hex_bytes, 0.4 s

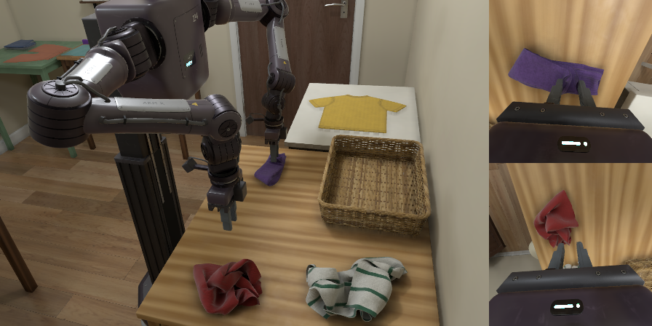R -83 629 720, 0 100 1, 30 -1 95, 24. L 52 781 1237, -2 100 -8, 25 8 97, 30. Base. Camera 820, -4 54 84, 100 8 0

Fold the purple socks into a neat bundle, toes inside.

8018047FE800800800C847EC72961A800800800B95800800800
